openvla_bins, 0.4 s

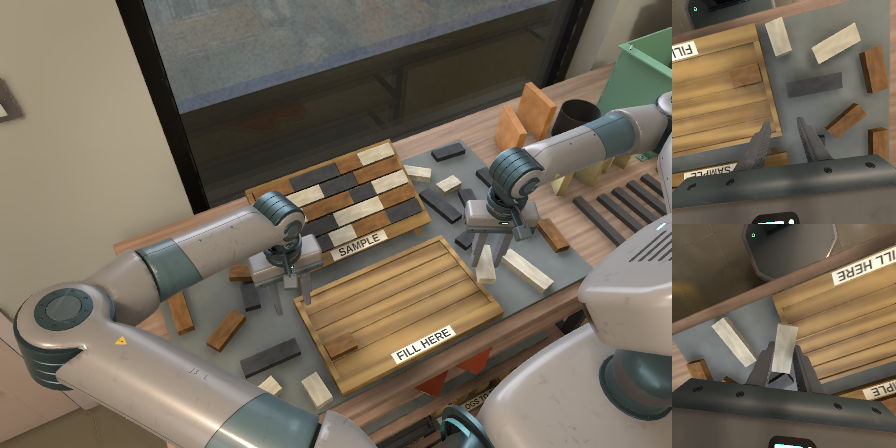R 319 77 1060, 2 64 77, -100 -2 5, 33. L -88 158 997, 3 65 76, -92 31 -23, 48. Base. Camera 957, -2 -64 -77

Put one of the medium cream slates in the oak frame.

110 130 127 130 166 174 0 75 93 158 128 134 135 95 128 128 128
